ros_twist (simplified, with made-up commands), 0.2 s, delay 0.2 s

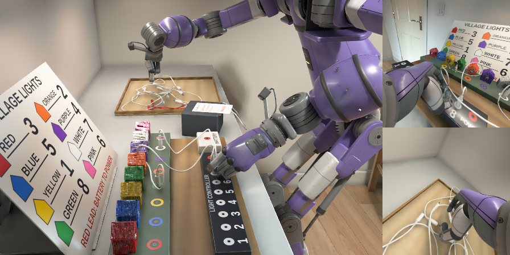R 558 -284 60, 0 0 -100, 8 -100 0, 19, tips 17 23 107, 17 70 108, 6 44 74, -10 41 66. L 385 420 60, 56 -39 -73, -61 -79 -6, 3, tips 20 -33 107, 19 -56 109, 7 -45 63, -10 -43 55. Base. Camera 463 1116 465, -4 -92 -40, -100 5 -1

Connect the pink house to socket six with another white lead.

right_twist: {linear: {x: -0.018, y: 0.004, z: 0.002}, angular: {x: 0.00, y: 0.00, z: 0.04}}
right_gripper: {position: 0.015}
right_thumb: {thumb_x: 0.000, thumb_y: 0.018, thumb_z: 0.000}
right_index: {index_x: 0.000, index_y: 0.000, index_z: 0.000}
right_middle: {middle_x: 0.000, middle_y: 0.000, middle_z: 0.000}
right_ring: {ring_x: 0.000, ring_y: 0.000, ring_z: 0.000}
left_twist: {linear: {x: -0.052, y: 0.039, z: 0.210}, angular: {x: 0.00, y: 0.00, z: 0.00}}
left_gripper: {position: 0.016}
left_thumb: {thumb_x: -0.012, thumb_y: 0.020, thumb_z: 0.008}
left_index: {index_x: -0.005, index_y: -0.037, index_z: -0.001}
left_middle: {middle_x: 0.000, middle_y: 0.000, middle_z: 0.030}
left_ring: {ring_x: 0.000, ring_y: 0.008, ring_z: 0.027}
cmd_vel: {linear: {x: 0.000, y: 0.000}, angular: {z: 0.00}}
